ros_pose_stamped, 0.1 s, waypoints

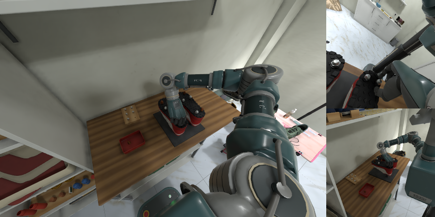R 366 -278 193, 0 0 -100, -99 15 0, 14, tips 15 27 124, 16 67 125, 6 43 73, -10 41 64, -21 40 58. Base. Head -30 49. Camera 121 -44 679, 57 -33 -76, -50 -87 0
pose: {position: {x: 0.3662, y: -0.2776, z: 0.1929}, orientation: {x: 0.652, y: -0.758, z: -0.002, w: 0.000}}
gripper: {position: 0.0136}
thumb: {thumb_x: 0.0148, thumb_y: 0.0266, thumb_z: 0.1241}
index: {index_x: 0.0156, index_y: 0.0672, index_z: 0.1255}
middle: {middle_x: 0.0061, middle_y: 0.0431, middle_z: 0.0725}
ring: {ring_x: -0.0100, ring_y: 0.0407, ring_z: 0.0640}
little: {little_x: -0.0213, little_y: 0.0396, little_z: 0.0581}
base: {forward: 0.0000, left: 0.0000, turn_left: 0.000}
head: {pan: -0.525, tilt: 0.855}

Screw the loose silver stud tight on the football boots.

pose: {position: {x: 0.3659, y: -0.2783, z: 0.1927}, orientation: {x: 0.754, y: -0.657, z: 0.000, w: 0.004}}
gripper: {position: 0.0138}
thumb: {thumb_x: 0.0150, thumb_y: 0.0266, thumb_z: 0.1242}
index: {index_x: 0.0155, index_y: 0.0664, index_z: 0.1254}
middle: {middle_x: 0.0059, middle_y: 0.0434, middle_z: 0.0730}
ring: {ring_x: -0.0100, ring_y: 0.0407, ring_z: 0.0643}
little: {little_x: -0.0211, little_y: 0.0391, little_z: 0.0596}
base: {forward: -0.0001, left: 0.0000, turn_left: -0.001}
